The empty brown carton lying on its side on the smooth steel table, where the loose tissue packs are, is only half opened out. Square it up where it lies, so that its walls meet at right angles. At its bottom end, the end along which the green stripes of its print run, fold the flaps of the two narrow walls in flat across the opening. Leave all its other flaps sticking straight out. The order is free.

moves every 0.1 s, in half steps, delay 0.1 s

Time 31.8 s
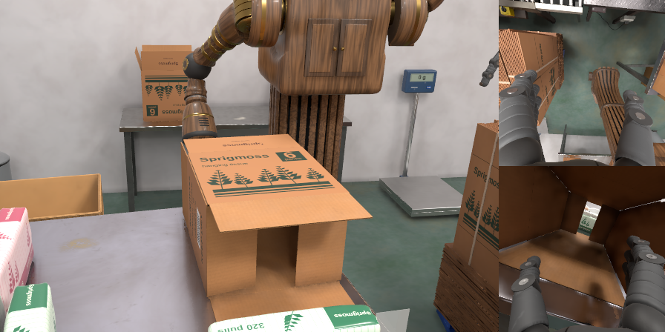C522 R492649586539493408414462467126t500424645i523574646m500574647r477574647e459582688 L671563568500600500402500482126t500576645i523426647m500426647r477426647e681463643

R554486408508496486500
R547488405508496486500
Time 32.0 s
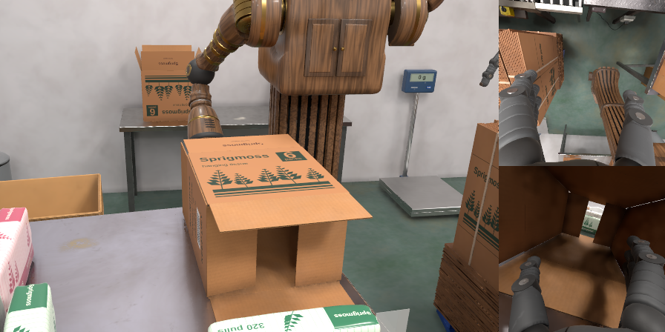C522 R498647576539494408412468464126t500424645i523574646m500574647r477574647e462587687 L671563568500600500402500482126t500576645i523426647m500426647r477426647e681463643

R542490404509498488500
R538492402507500489500
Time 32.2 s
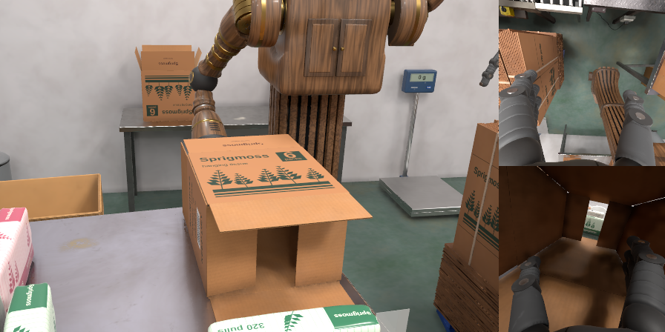C522 R504646565540494409411474463126t500424645i523574646m500574647r477574647e465592683 L671563568500600500402500482126t500576645i523426647m500426647r477426647e681463643

R535494401507500489500
R532498399508502490500
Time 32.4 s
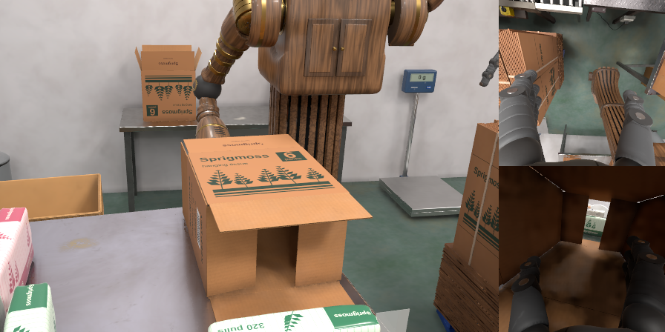C522 R508645554540494408410479462126t500424645i523574646m500574647r477574647e468598677 L671563568500600500402500482126t500576645i523426647m500426647r477426647e681463643

R529500398508502490500
R526500397508502490500
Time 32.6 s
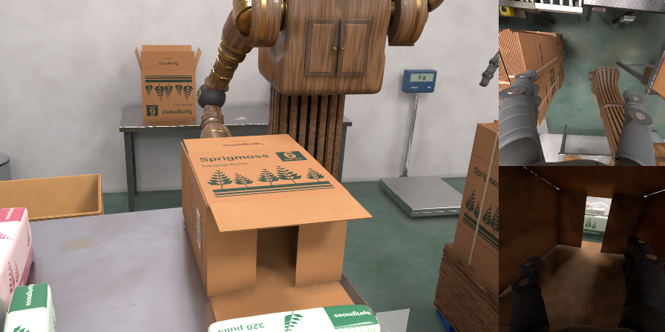C522 R511645542539495408409483462126t500424645i523574646m500574647r477574647e472604671 L671563568500600500402500482126t500576645i523426647m500426647r477426647e681463643

R525502400506504491500
R522502406506504491500
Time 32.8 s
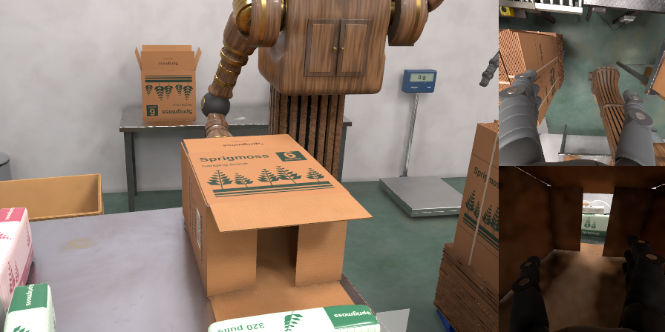C522 R514645531538496407408488463126t500424645i523574646m500574647r477574647e477610663 L671563568500600500402500482126t500576645i523426647m500426647r477426647e681463643

R520502415507504493500
R518500423507504493500
